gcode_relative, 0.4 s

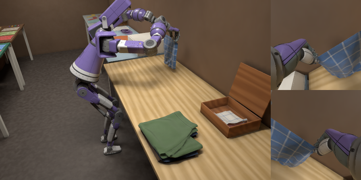R 633 -142 309, 21 1 -98, 98 6 21, 0, tips 14 43 123, 21 50 125, 5 48 126, -12 47 122. L 632 80 309, 20 0 -98, -98 -1 -20, 0, tips 15 -41 125, 22 -50 126, 8 -49 126, -13 -47 122. Base. Camera -161 -1705 820, 23 84 -49, 95 -29 -5

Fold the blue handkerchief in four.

T1 G91 G1 X32.7 Y0.6 Z-26.4 A0.2 B-1.8 C0.0 S0.0
T2 G91 G1 X32.7 Y1.1 Z-26.6 A-0.1 B-1.8 C0.0 S0.0
